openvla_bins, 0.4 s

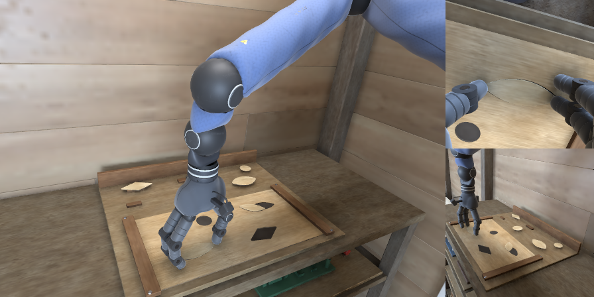R -55 213 644, -9 91 41, -78 20 -59, 83, tips 0 -53 177, 15 52 178, -15 53 178. Camera 499, 9 -91 -41

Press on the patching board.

129 126 128 128 128 128 136 128 130 128 128 126 128 128 126 128
